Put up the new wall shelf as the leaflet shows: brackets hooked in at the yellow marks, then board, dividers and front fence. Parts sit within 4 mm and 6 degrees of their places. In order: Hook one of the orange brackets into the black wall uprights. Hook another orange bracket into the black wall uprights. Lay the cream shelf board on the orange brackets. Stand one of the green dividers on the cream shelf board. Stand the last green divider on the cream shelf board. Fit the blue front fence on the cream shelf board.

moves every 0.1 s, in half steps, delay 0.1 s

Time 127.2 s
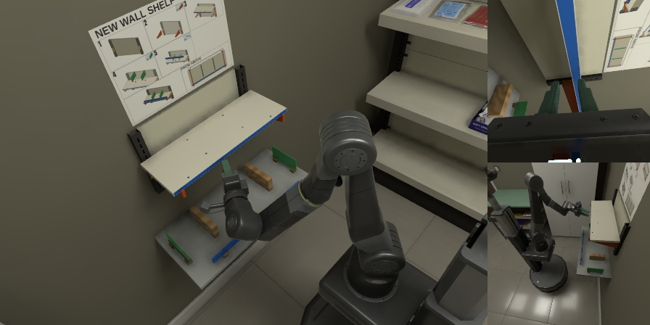C545 R463689436478506597507401507028e537619379

R487550464469510517540
R487550464468510519530
R487550464468510519500
R487550464468508519500
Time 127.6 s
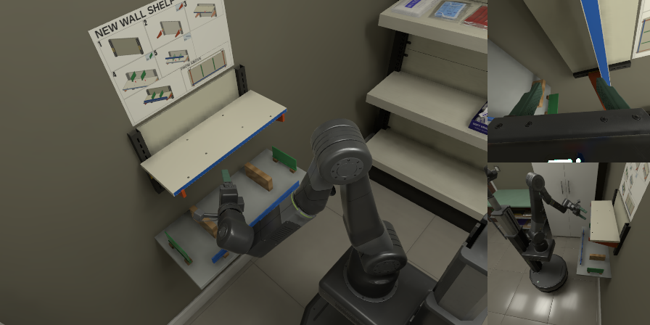C545 R460700427483525595522407528085e533621374

R484550467468508519500
R481548468469510517500
R478548471469510517500
R475548473468508519500
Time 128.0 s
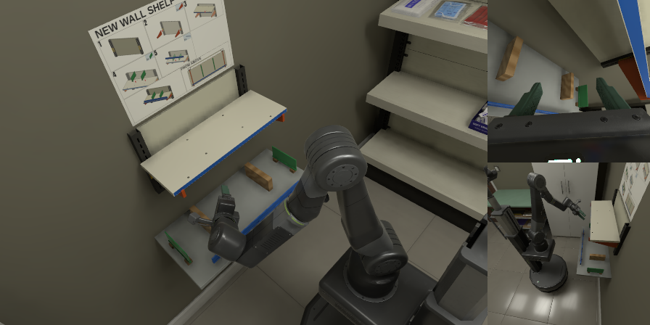C545 R455711420485544588536419547085e530622372

R474548476468508519500
R472548478468508519500
R468548481468510519500
R463548483469510517500
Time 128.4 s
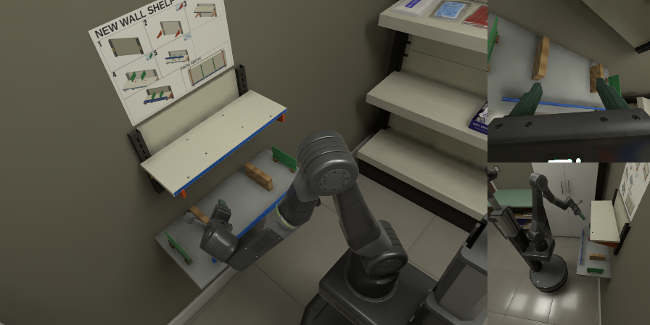C545 R448724414482563575552441562085e524624371

R461546485469508517500
R460546488468508519500
R459544490470508519500
R457546490470508519500
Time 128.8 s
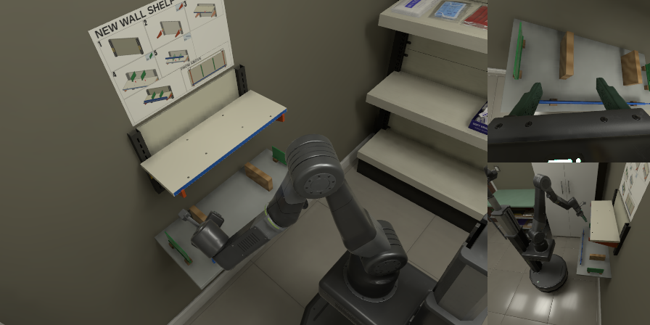C545 R440733411478575562562461568085e520626372

R455546489468508519500
R456544492468510519500
R460538493471508518500
R465534492476506515500
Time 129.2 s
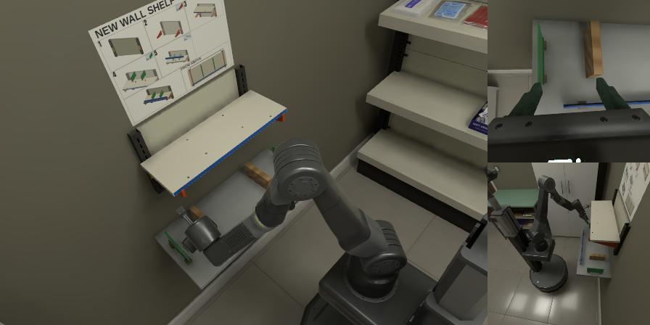C545 R430743409471584546571486569085e513630374

R475524494483504511500
R486514497489504507500
R494504498
R500500500497500501500
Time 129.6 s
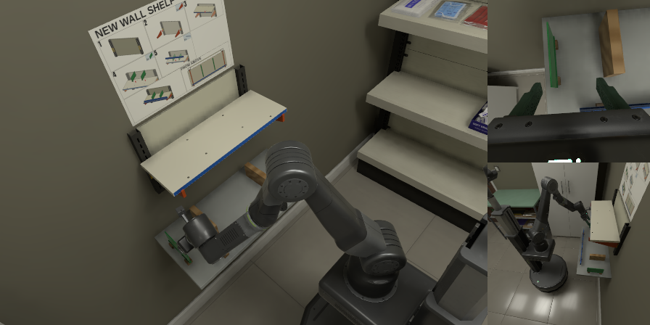C545 R425748408467587537574499568085e508633376

hold
hold
R493506496503500503460
R479514493506500506460
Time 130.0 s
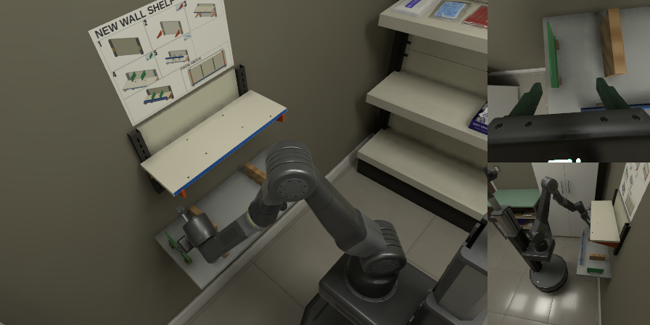C545 R424748408466586537573500568085e508633376

R461528489511500510460
R453538490513498513500
R463546498509498510500
R477546511
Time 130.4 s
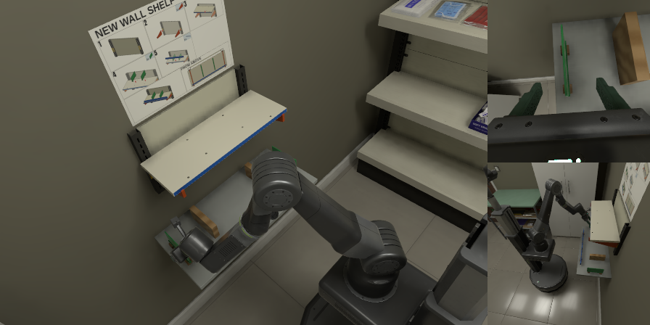C545 R416755406460581544573499568085e500639375

R487538513
R492528510499500502464
R498512506
R501502503
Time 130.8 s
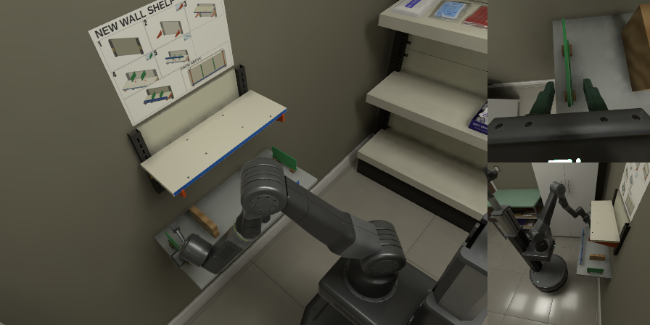C545 R413763409459580544573500568045e493645377

hold
hold
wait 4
R502496501
hold
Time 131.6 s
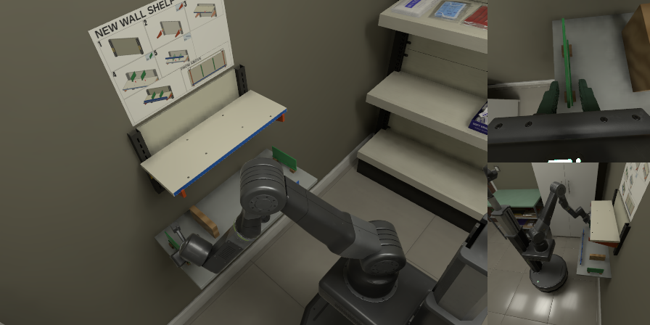C545 R413763409459580544573500568031e493645377

hold
hold
R503498499500500500469
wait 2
R502498501
hold
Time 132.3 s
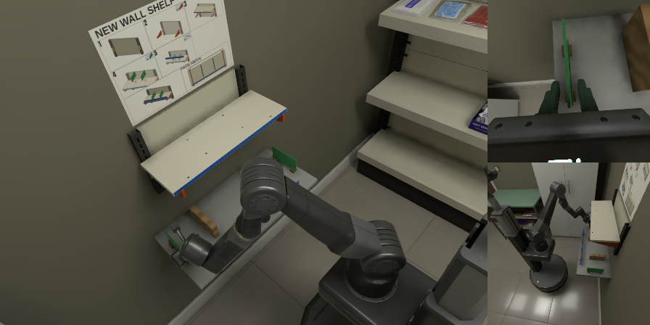C545 R413763409459580544573500568017e493645377

hold
R502494501
R502486501
R503474499
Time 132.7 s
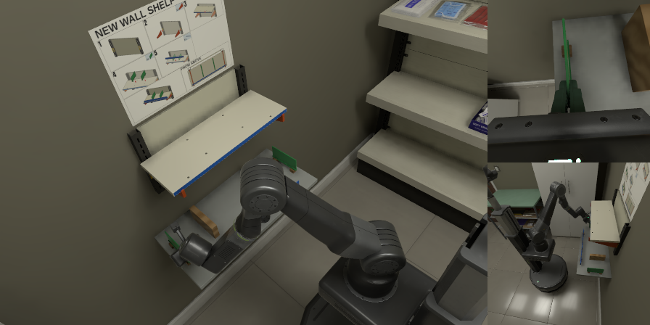C545 R413763409459580544573500568003e493645377

R503464497
R506456496
R511452491
R514458490
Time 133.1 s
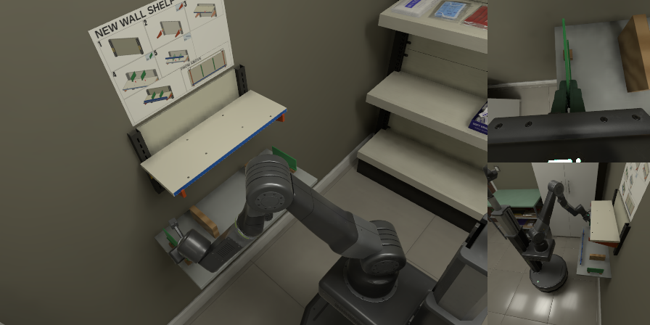C545 R413756408459580544573500568003e497641376

R511470493
R506482496
hold
hold
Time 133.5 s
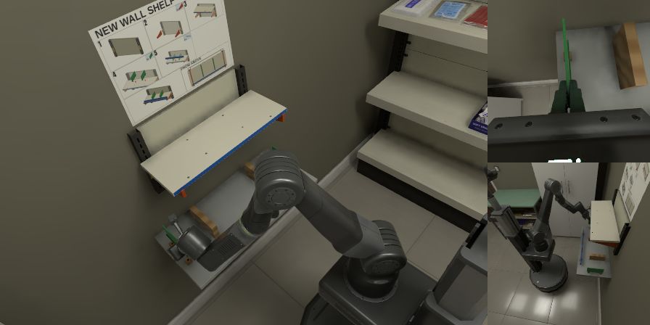C545 R415749406459580544573500568003e502637374

hold
hold
R506486496
R510470491
R517448480
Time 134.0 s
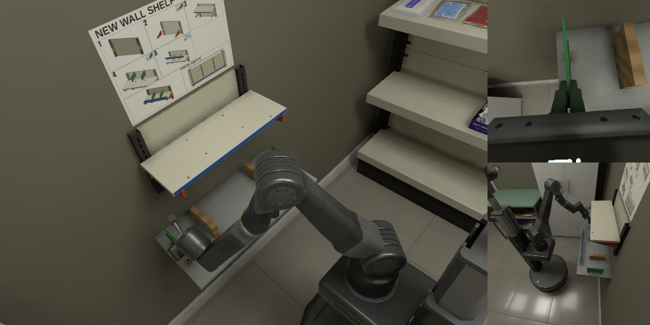C545 R415748406459580544573500568003e503637374

R522428472
R524410468
R522398472
R520394479
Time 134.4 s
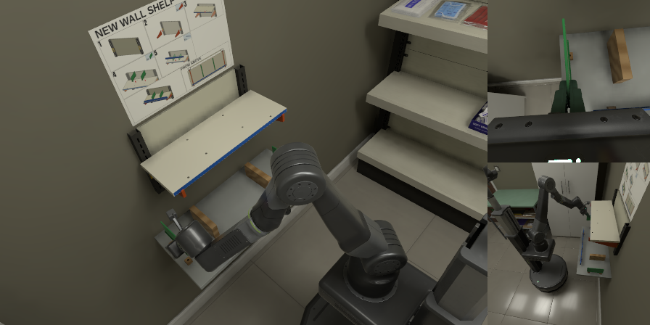C545 R419734401459580544573500568003e514630371

R515392486
R510390495
R506390500
R503390503
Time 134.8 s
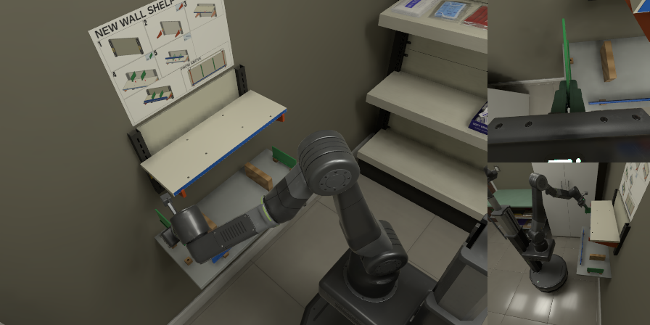C545 R422707397459580544573500568003e530622371

R503390503
R503390505
R504390506
R504390508
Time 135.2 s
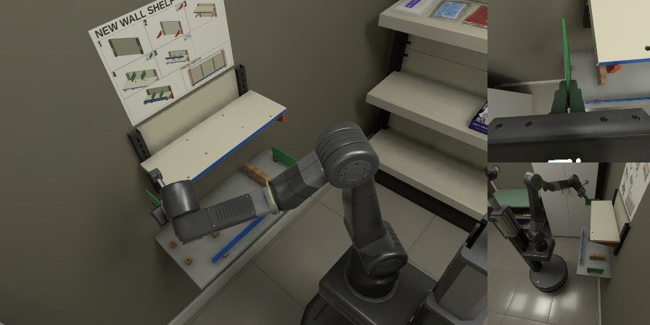C545 R422687398459580544573500568003e536620372

R505392510
R515406530
R525424557
R536460582
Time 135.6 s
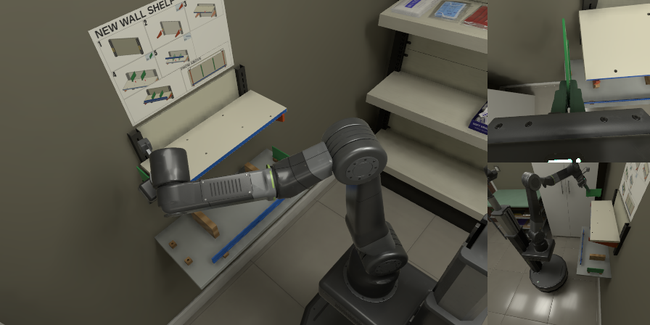C545 R424664401459580544573500568003e539619373

R544492595
R547510598
R547512598
R547514598502500501500
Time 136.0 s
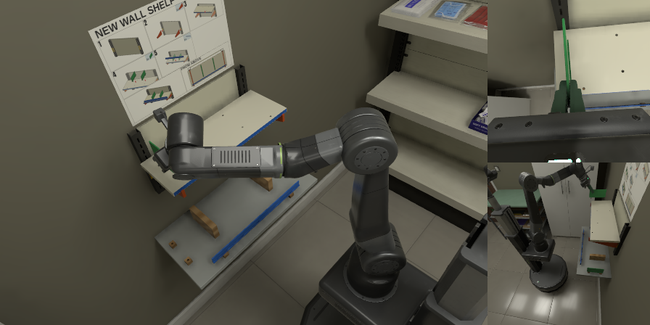C545 R432660420459580544573500568003e546617377

R545514598
R541514590502502501500
R536512580
R529506558
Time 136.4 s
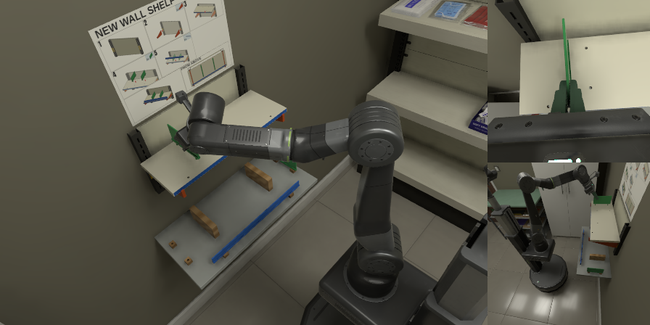C545 R441664441459580544573500568003e550616380

R519504536
R509500516502500501500
hold
hold
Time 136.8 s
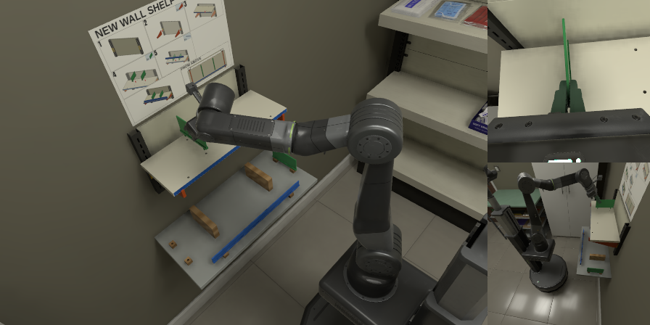C545 R445665450459579545573500568003e551616382

hold
R503504499
R503508499
R503510499
R504510499
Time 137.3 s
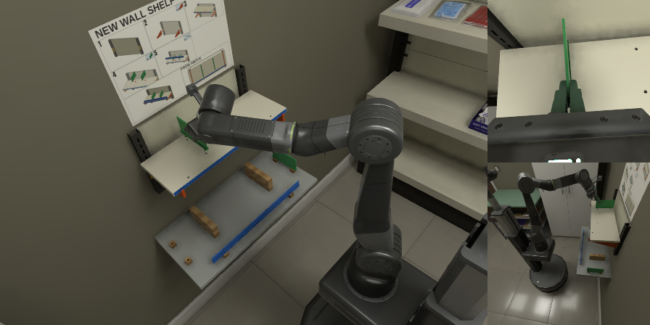C545 R445666450459579545573500568003e551616382

R504510499
R504510501
R502510501
R500510500
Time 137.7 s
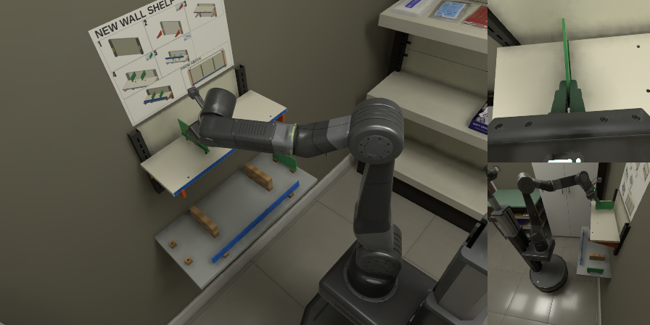C545 R446669450459579545573500568003e552616382

R501510498
R503510499
R502510501
R502508501
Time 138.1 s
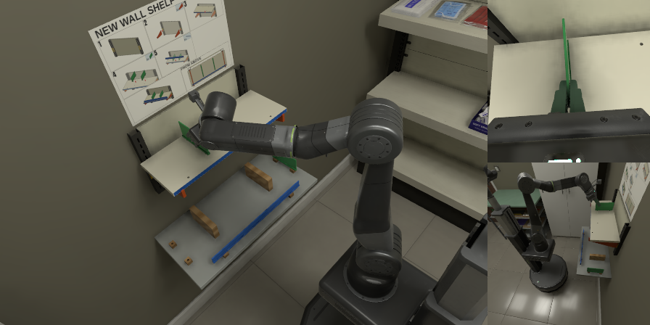C545 R446671450459579545573500568003e551616382

R502508501
hold
hold
R502498501
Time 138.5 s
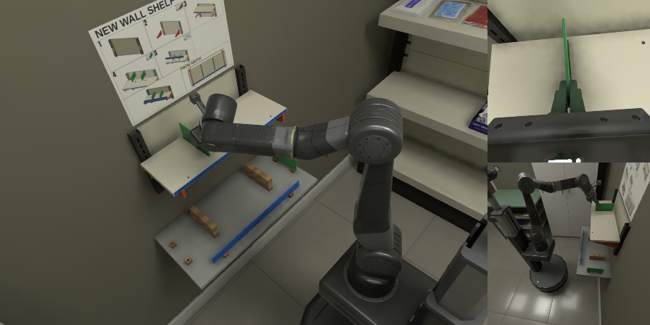C545 R446672450458579545573500568003e551616382

hold
hold
hold
R503500499500500500516
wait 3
R500498500
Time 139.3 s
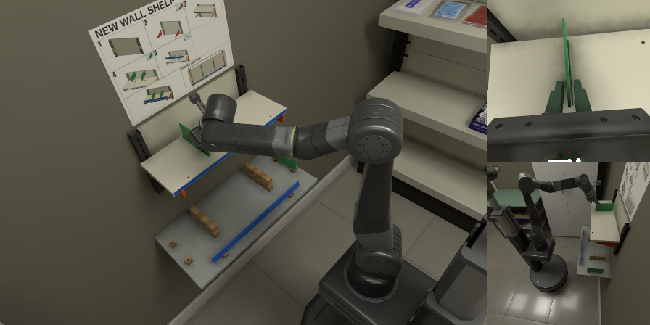C545 R446672450459579545573500568019e551616382

hold
hold
hold
R508490494
R517480487
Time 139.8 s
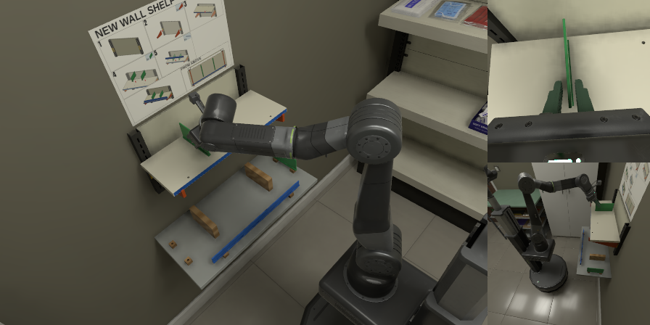C545 R446672450459579545573500568019e551616382

R534462476503500499500
R552452471506502496540
R579466478513508487540
R602490492520512479540
